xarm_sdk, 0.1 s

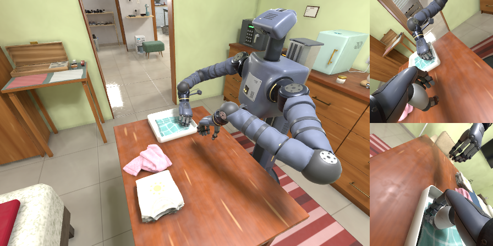R 444 -80 21, 12 4 -99, -6 100 3, 1, tips 14 36 124, 21 52 126, 4 51 125, -13 47 122, -28 48 109. L 382 157 123, 0 0 -100, -33 94 0, 28, tips 15 -25 124, 21 -68 125, 4 -68 125, -12 -69 121, -28 -70 109. Base. Camera 635 767 679, -17 -78 -60, -98 21 0
right.set_servo_cartesian([444.1, -79.8, 21.0, 178.1, 7.0, -177.0])
right.set_gripper_position(5)
right.move_thumb(14.0, 35.9, 124.2)
right.move_index(21.3, 52.4, 125.8)
right.move_middle(4.0, 50.5, 125.2)
right.move_ring(-12.8, 46.9, 122.0)
right.move_little(-28.1, 48.5, 109.3)
left.set_servo_cartesian([382.0, 157.0, 122.8, 179.9, 0.1, -160.5])
left.set_gripper_position(249)
left.move_thumb(15.0, -25.3, 124.2)
left.move_index(21.2, -68.4, 125.3)
left.move_middle(3.8, -68.4, 124.9)
left.move_ring(-12.2, -68.9, 121.4)
left.move_little(-27.8, -70.4, 109.2)
base.move(0.0, 0.0, 0.0)

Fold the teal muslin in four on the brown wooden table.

right.set_servo_cartesian([444.6, -80.6, 28.7, 178.0, 6.5, -176.5])
right.set_gripper_position(0)
right.move_thumb(19.5, 71.0, 106.7)
right.move_index(19.1, 31.9, 116.4)
right.move_middle(4.8, 40.5, 120.2)
right.move_ring(-12.7, 46.4, 121.8)
right.move_little(-28.0, 48.4, 109.3)
left.set_servo_cartesian([382.3, 156.9, 122.8, 179.9, 0.1, -160.5])
left.set_gripper_position(250)
left.move_thumb(15.2, -25.1, 124.3)
left.move_index(21.2, -68.4, 125.2)
left.move_little(-27.8, -70.7, 109.2)
